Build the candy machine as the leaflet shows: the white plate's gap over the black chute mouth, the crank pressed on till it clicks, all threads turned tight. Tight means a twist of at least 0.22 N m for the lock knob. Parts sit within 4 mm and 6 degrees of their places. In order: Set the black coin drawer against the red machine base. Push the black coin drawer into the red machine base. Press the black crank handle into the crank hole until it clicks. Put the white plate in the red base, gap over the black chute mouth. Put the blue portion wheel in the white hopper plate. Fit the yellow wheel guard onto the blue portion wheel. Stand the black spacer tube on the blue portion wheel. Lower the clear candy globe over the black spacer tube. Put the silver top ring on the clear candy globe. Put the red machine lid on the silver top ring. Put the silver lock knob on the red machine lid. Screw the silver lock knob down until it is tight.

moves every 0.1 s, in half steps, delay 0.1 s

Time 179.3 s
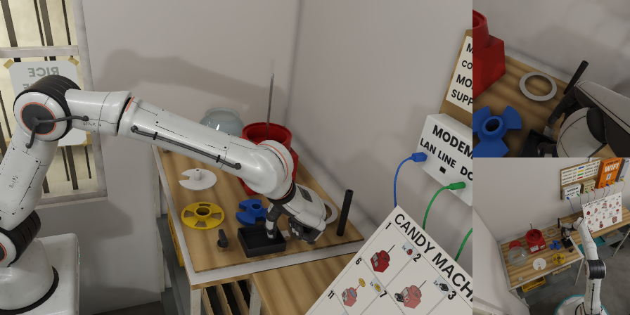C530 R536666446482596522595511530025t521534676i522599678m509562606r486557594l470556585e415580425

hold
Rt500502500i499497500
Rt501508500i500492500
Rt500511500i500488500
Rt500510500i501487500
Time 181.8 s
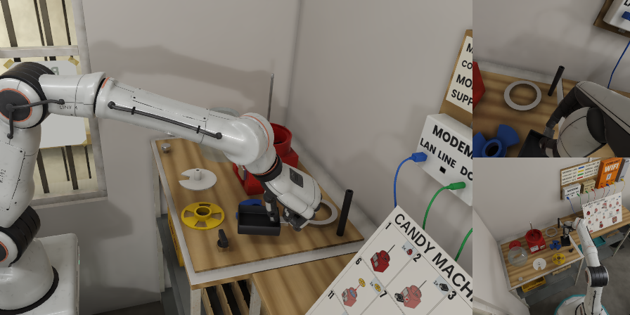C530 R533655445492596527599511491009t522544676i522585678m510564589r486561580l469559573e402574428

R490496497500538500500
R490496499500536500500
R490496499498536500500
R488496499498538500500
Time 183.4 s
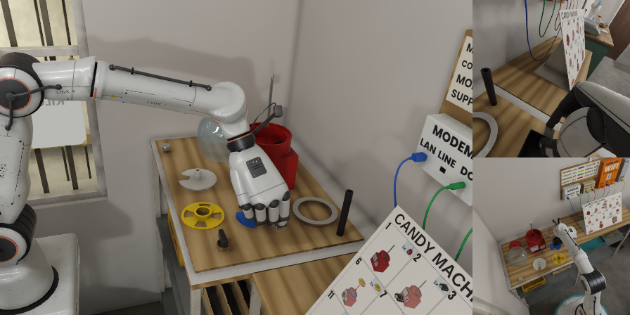C530 R527654443522596518532511406009t522544676i522585678m510564589r486561580l469559573e398573435

R490500499500538502500
R490502501500536502500
R492502500500536502500
R492500500500538502500
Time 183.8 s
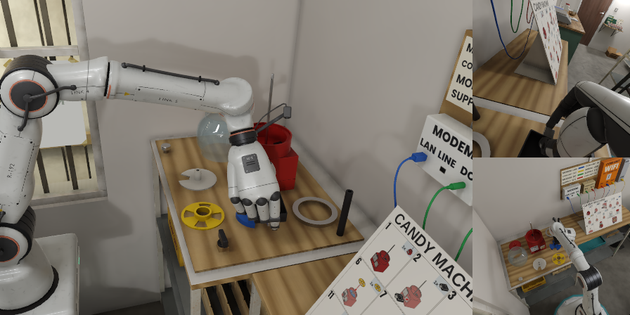C530 R526654443527596511505510401009t522544676i522585678m510564589r486561580l469559573e404575437

R490500501500538504500
R490502501500538502500
R492502498500538502500
R492502498502538502500
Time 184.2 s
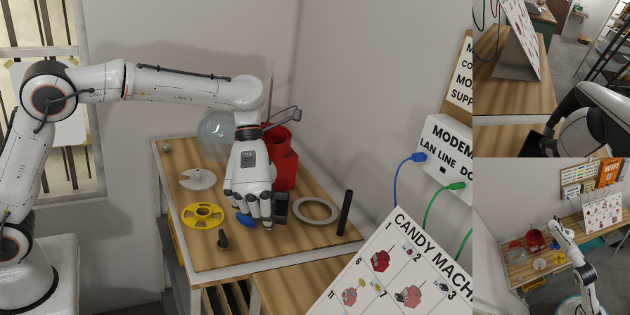C530 R524654442528596503476510404009t522544676i522585678m510564589r486561580l469559573e411579441

R492502500502536502500
R492502500500536502500
R492500500500538502500
R492500498502538500500
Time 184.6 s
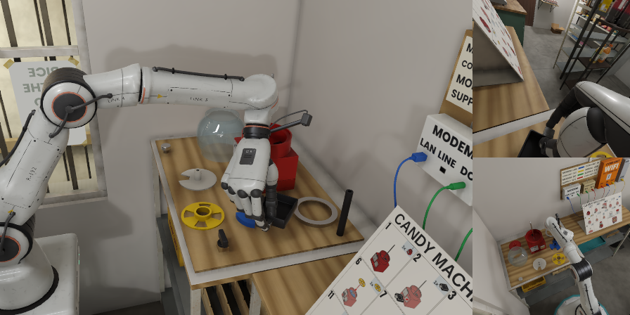C530 R523654442528596495449510414009t522544676i522585678m510564589r486561580l469559573e419584443

R492502498502536500500
R492502498500538502500
R494502500500536502500
R494502500502534500500
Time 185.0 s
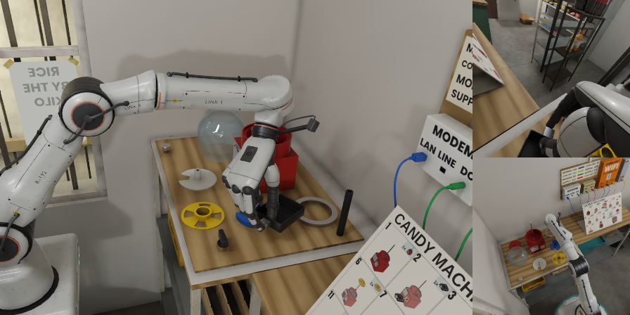C530 R521655442525596488428510432009t522544676i522585678m510564589r486561580l469559573e427589445

R494506498502528500500
R496512498500520500500
R498522498500514500500
R498526498500508500500
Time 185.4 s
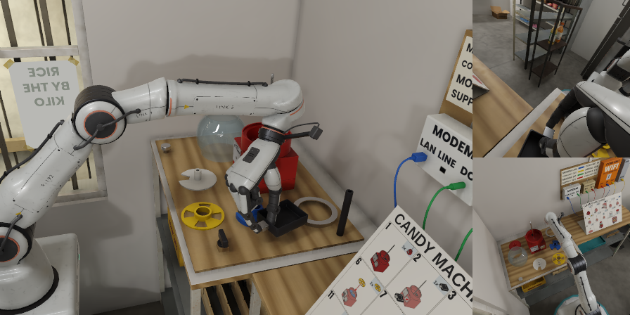C530 R521658442523596484417511445009t522544676i522585678m510564589r486561580l469559573e431592445

R498528498
R498528498502500500500
R498526498
R498522498
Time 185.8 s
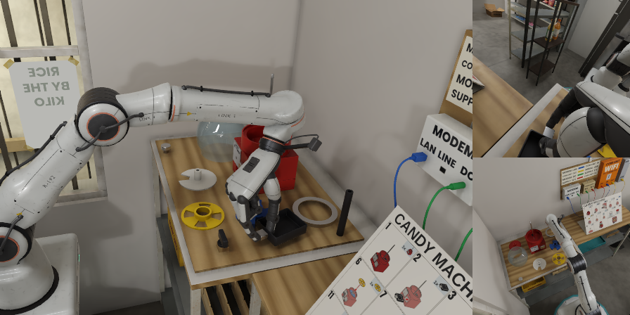C530 R520664441522596484416511446009t522544676i522585678m510564589r486561580l469559573e432593445

R498512500500500500500
hold
hold
hold
hold
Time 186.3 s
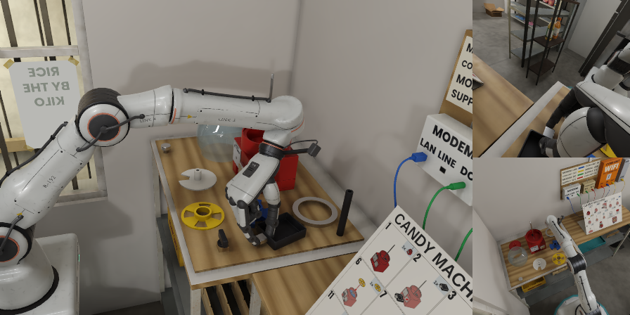C530 R520666441522596484416510446009t522544676i522585678m510564589r486561580l469559573e432593445

hold
R498498498
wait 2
R500498498
hold
R498498498
Rt501509498i501493498
Rt500501500i500499500
Rt500499500i500501500
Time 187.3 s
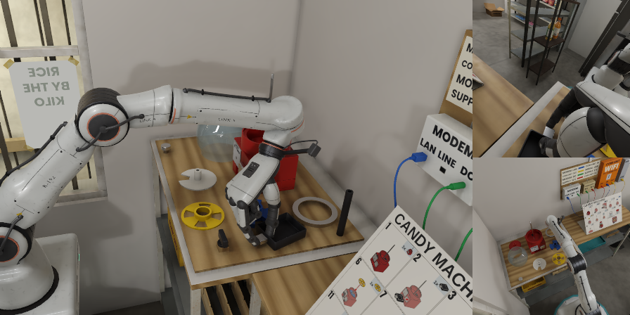C530 R520666441522596484416510446010t521544676i522586678m510564589r486561580l469559573e432593445

Rt500498500i500501500
Rt500498500i500502500
Rt500498500i499502500
Rt500492500i499510500m500499506r500499502l500499502
Rt500493500r500497509l501497508
